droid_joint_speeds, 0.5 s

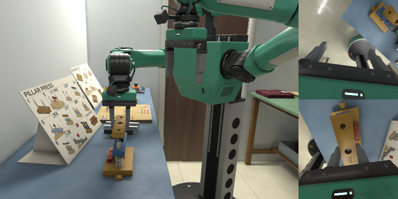R joints 91 -9 -89 59 -89 94 7, 624 156 154, -2 -4 -100, 87 -49 0, 40. L joints 136 58 -118 100 114 -98 38, 538 375 348, 0 0 -100, 0 -100 0, 110. Torso joints 626. Base. Camera 941 838 431, -52 -82 -24, -84 54 2

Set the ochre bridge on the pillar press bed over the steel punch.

[-0.06, 0.00, -0.04, 0.01, -0.03, -0.06, 0.00, 0.73, 0.00, 0.00, 0.00, 0.00, 0.00, 0.00, 0.00, 0.00, 0.000, 0.000, 0.000, 0.000]
